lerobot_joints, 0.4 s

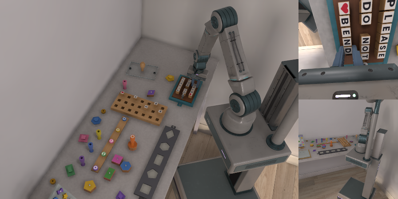R joints 74 37 -7 128 16 16 -149, 126 -379 40, 0 0 -100, 81 -59 0, 18. Torso joints 576. Base. Camera 772 821 1413, -19 -63 -75, -97 24 5
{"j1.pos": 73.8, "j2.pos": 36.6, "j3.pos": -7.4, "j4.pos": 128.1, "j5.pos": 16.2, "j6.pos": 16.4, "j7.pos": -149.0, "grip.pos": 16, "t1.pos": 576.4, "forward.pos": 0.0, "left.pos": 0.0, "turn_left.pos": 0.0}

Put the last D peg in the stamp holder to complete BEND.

{"j1.pos": 73.9, "j2.pos": 36.8, "j3.pos": -7.3, "j4.pos": 128.2, "j5.pos": 16.3, "j6.pos": 16.0, "j7.pos": -149.1, "grip.pos": 30, "t1.pos": 576.2, "forward.pos": 0.1, "left.pos": 0.0, "turn_left.pos": 0.0}
